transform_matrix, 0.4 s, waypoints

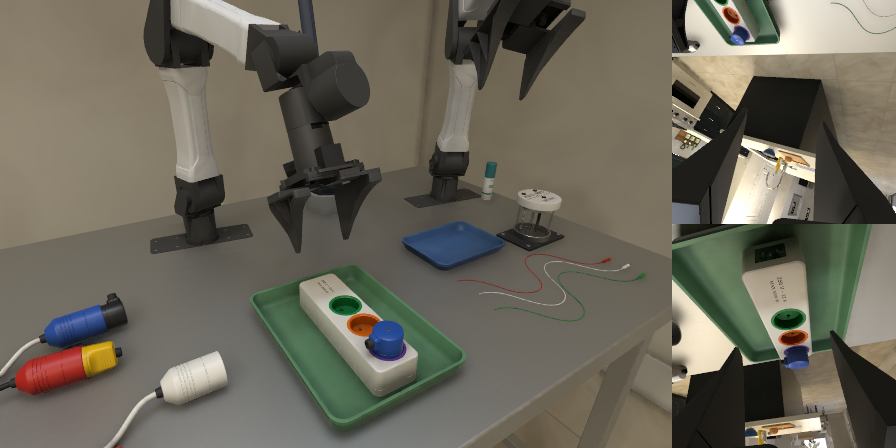R 374 -155 121, 46 7 -89, -14 99 1, 75. L 381 125 316, 50 -40 -77, 38 90 -22, 60. Camera 856 -334 386, -83 35 -43, 38 92 0
right matrix: -0.878 -0.139 0.457 0.374 -0.119 0.990 0.073 -0.155 -0.463 0.010 -0.886 0.121; gripper: 0.075
left matrix: -0.780 0.381 0.497 0.381 0.184 0.898 -0.400 0.125 -0.598 -0.221 -0.770 0.316; gripper: 0.060

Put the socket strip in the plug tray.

done
